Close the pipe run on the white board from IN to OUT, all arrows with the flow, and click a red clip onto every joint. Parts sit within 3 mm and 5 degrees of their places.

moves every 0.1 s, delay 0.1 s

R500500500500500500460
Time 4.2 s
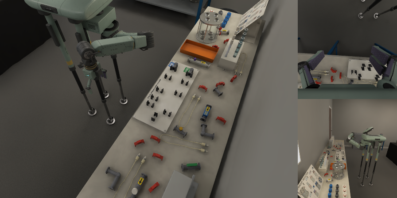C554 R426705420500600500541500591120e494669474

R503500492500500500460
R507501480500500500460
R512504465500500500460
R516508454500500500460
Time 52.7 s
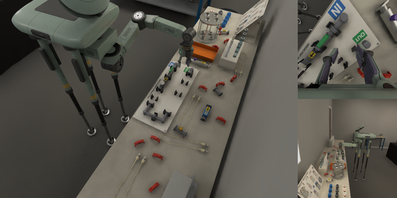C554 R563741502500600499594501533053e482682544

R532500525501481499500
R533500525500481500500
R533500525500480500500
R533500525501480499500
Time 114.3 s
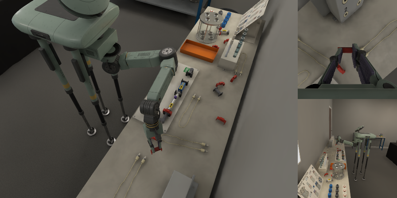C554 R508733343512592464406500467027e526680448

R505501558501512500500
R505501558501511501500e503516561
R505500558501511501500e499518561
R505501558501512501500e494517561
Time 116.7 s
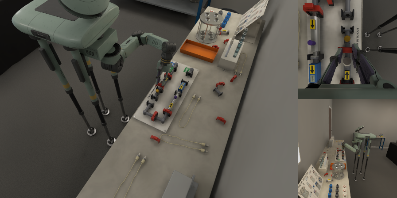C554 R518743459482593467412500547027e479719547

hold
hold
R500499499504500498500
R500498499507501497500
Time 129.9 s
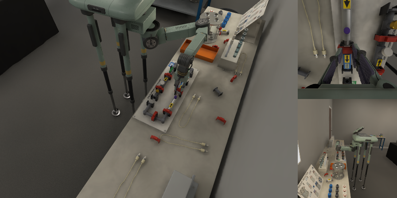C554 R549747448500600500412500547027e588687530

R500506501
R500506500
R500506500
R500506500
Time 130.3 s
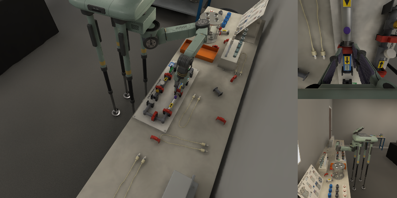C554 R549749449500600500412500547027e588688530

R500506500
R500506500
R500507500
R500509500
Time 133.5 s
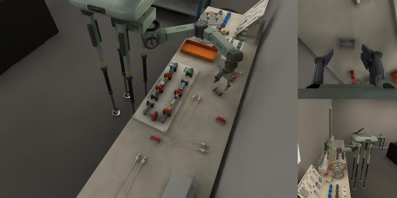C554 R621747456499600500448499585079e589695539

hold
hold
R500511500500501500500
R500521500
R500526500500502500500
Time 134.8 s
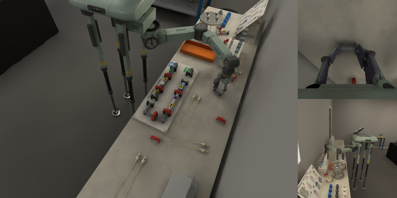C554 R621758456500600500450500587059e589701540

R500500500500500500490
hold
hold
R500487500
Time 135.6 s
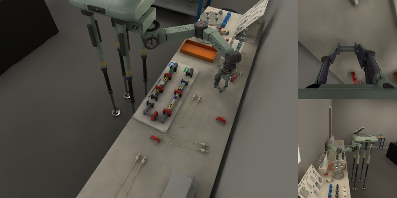C554 R619745455500600500453500588059e589696540

R453472491502513501500
R445484488502514501500e496477497
R442491488502514501500e496477495
R441496489501514501500e498487492
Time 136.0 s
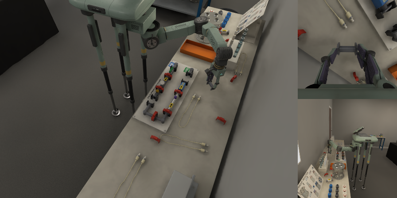C554 R600735451501600502470498595059e588688539

R440498488501514501500
R442500488501514501500
R440500488502514502500
R441500488502513501500
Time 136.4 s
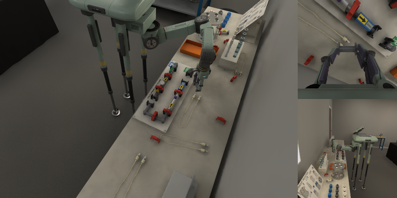C554 R575734446501600504489496599059e587684534

R441500488501514501500
R442501489501514501500
R441501489501514501500
R441500488502514500500
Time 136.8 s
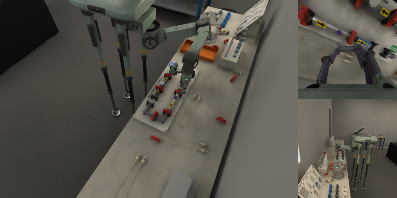C554 R551734442501600506509494599059e587681523

R442500488501514500500
R442501488501513501500
R442502488501513501500
R442504488501514500500
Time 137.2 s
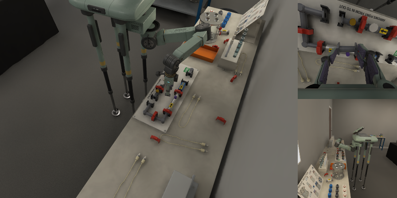C554 R527734437503600507528492596059e583679505

R445508489501513500500
R455516491501512500500
R469522494501509500500
R484520497
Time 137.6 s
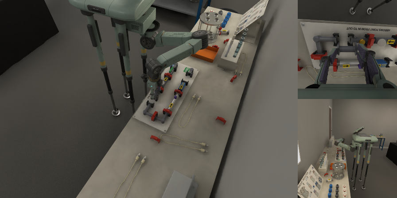C554 R506739433505599509545490589059e575678485

R495513499
R500507500499500501500
R501504500
R500502500
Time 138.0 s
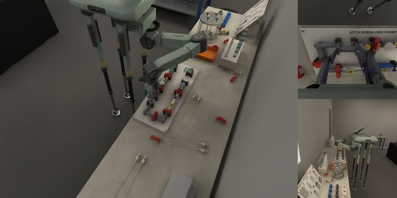C554 R504744432505600508547491588059e574680481

R500501500
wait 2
R500500500
R499501500501499500500
R499502500
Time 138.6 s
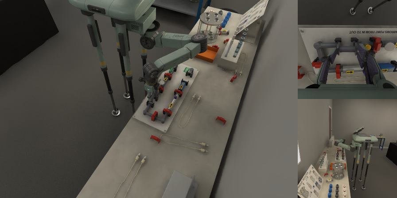C554 R504745432505600508547491588059e574681481

R500504500
R500505500
R499504498
R499502498
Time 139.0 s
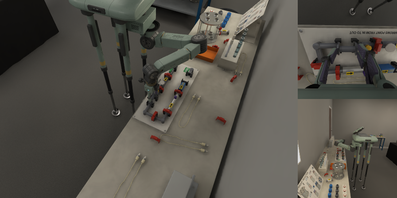C554 R504746432505599509546490588059e574682480

R500502500497500501500
R501504502494500503500
R501505502494500503500
R501505502496500503500
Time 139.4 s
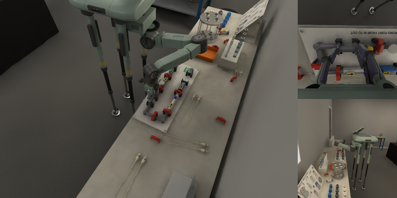C554 R504747432503600505546494588059e575682482

R501505502497500502500
R500505502
R500506500
R500506500
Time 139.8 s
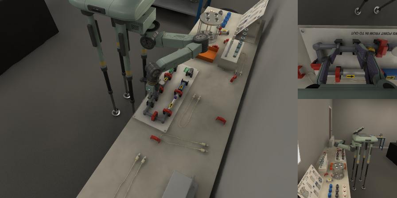C554 R504750433500600500547500588059e577684485

R501506500
R501506500
R500506500
R499505500
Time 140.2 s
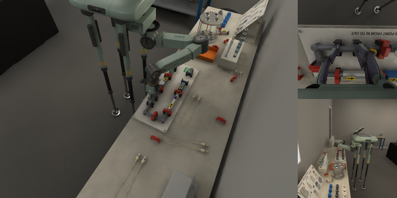C554 R504752433500600501547499588059e578686485

hold
hold
hold
R500500500500500500510
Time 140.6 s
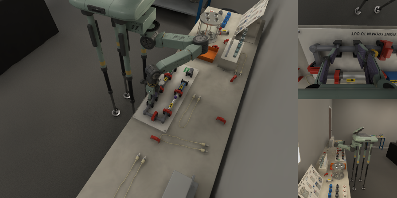C554 R504753433500600501547499588059e578686485

hold
hold
hold
R501497500
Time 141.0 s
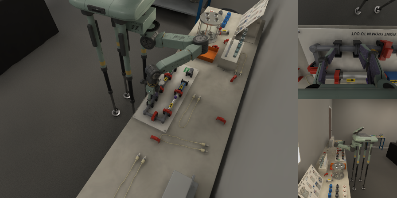C554 R504753433500600501547499588069e578686485

R501487500
R505478499500499500479
R518474494500493500500
R533477489500487500500
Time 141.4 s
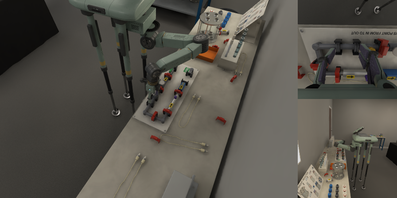C554 R505749433500600501546499589069e578684486

R544484485500483500500
R550491484500481500500
R552496483500480500500
R552499483500480499500
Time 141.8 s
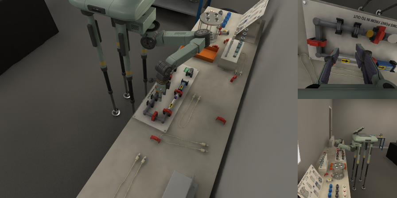C554 R521741427500600500526500597048e581682495

R552500483500481499500
R552500483500481499500
R552500483499481499500
R552500483499480499500
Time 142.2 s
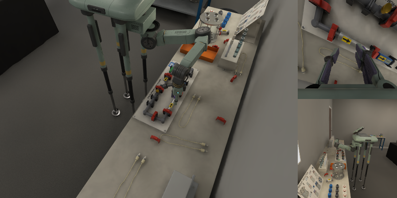C554 R542741421500600501498499600048e583682501

R551500483499481500500
R551500483500481500500
R552500482500480499500
R552501482500480499500
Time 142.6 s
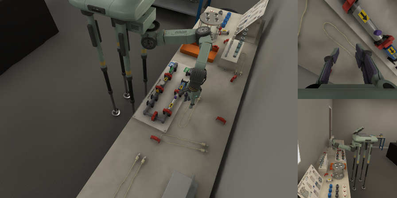C554 R564741414499600500471499596048e584683502

R550500483499481499500
R552500483499481499500
R552500482500480499500
R551502483500481499500
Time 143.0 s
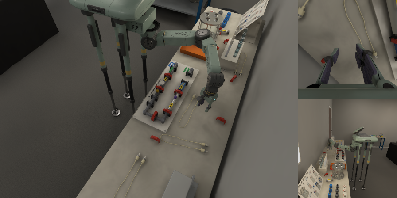C554 R585741407499600500445499584048e583685497

R551502482499481499500
R549504483499482499500
R541507485500485499500
R528511489500490498500
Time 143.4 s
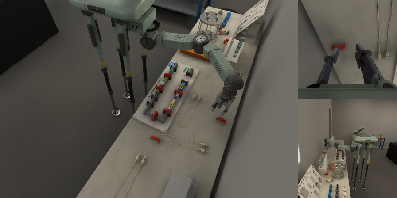C554 R606742400499600500425499566048e578688485

R515510494
R505509497499498499500
R500506499
R500504499
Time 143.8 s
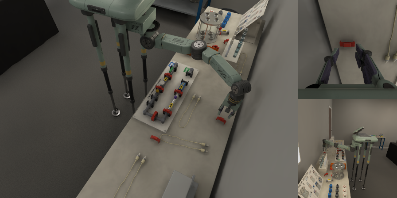C554 R614746397500600500419500559048e575691478

hold
hold
R499502500
R499510500500501499500
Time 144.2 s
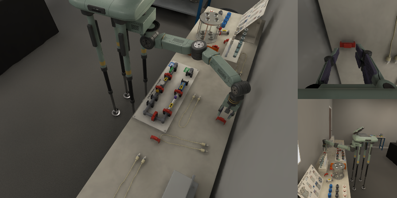C554 R614747397500600500419500558048e575692479

R499520499
R500524499500501500500
R500522500500501500460
R500514500500501500460
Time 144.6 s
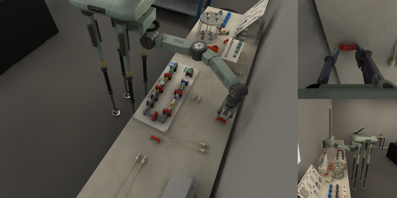C554 R614753397501600500419500559048e576695479

R499508500500500500460
R500503499500500500460
hold
R500500500
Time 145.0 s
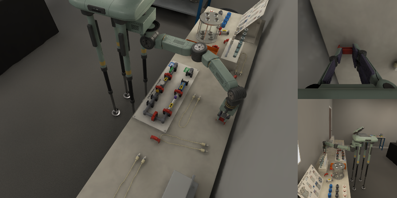C554 R614757397501600500420500560028e576697479

hold
hold
hold
hold
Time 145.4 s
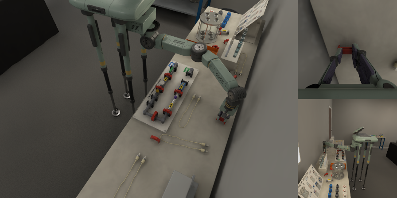C554 R614757397501600500420501560027e576697479

hold
R500487500
R499472501
R492458502500499500500
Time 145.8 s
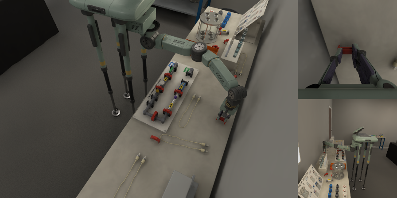C554 R614754397501600500420501560027e576696479

R482454504
R467461509501499500500
R454472512501498501500
R447484514500498501500
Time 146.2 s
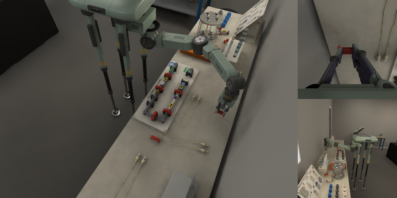C554 R604738399501600500419501559027e577686484

R444490515500498501500
R443495515500498501500
R443498515501498501500
R442500515501498502500
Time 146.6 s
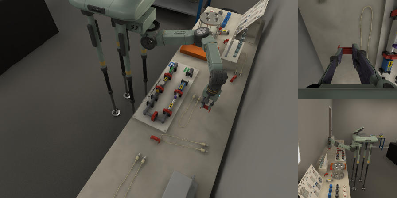C554 R581734405501600500417501556027e580680495

R443500514500498502500
R443501514500497501500
R442501515
R442500514501498501500
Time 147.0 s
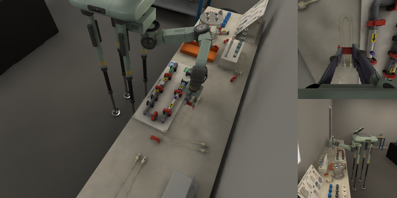C554 R558734411501600500415501553027e581676499

R441500515500498502500e499505492
R443500514500498501500e499507489
R443501514500498501500e496502486
R442501514501498501500e491494483
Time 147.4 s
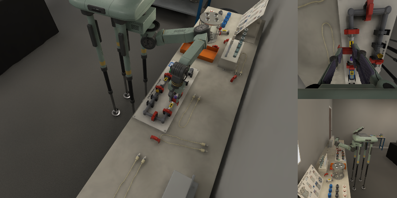C554 R535734417501600500414501551027e580676497

R442502515500498501500e490496481
R442505515500498501500e491508475
R446509514500498501500e490512472
R457516511e490510475
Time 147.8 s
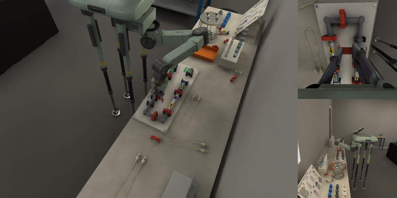C554 R511735424500600500413500549027e576675488

R470521508500499500500e492507482
R485519504500499501500e496507490
R494513501
R500506499
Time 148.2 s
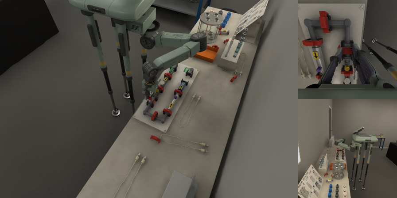C554 R500743426500600500412500547027e573678480

R500504500
R501502500
hold
hold
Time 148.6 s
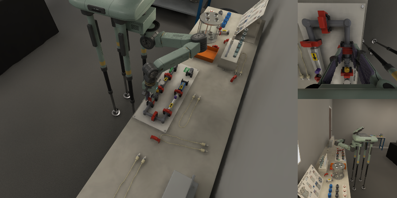C554 R500744426500600500412500547027e573679480

R500500500
hold
R500502500500500499500
R501503500
R501505500
R500506500
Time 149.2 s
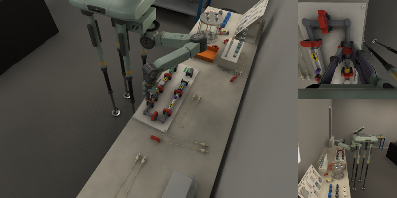C554 R501745426500600500412500547027e573679480

R500506500
R500506500
R500506500
R500506500
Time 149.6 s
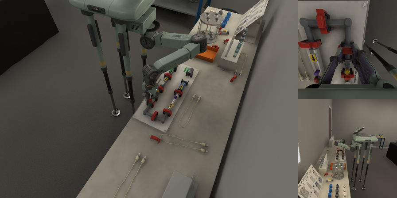C554 R501747426500600500412500547027e573680480

R500506500
R500506500
R500506500
R500506500
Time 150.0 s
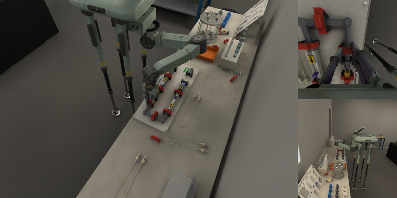C554 R501750426500600500412500547027e573682479

R500506500
R500506500
R500509500
R500511500
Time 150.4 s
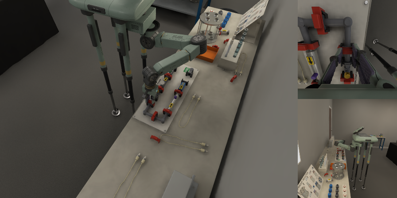C554 R501751426501600500412501547027e573682479

R501512500
hold
hold
R501506500500500500515
R501501500
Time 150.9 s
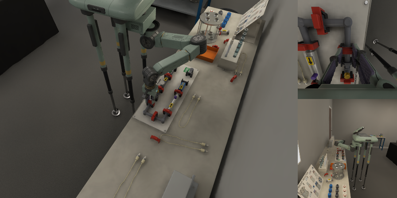C554 R501751426500600500412501547027e573682479

R501500500
R499496500
R499489500
R500480496500500500506
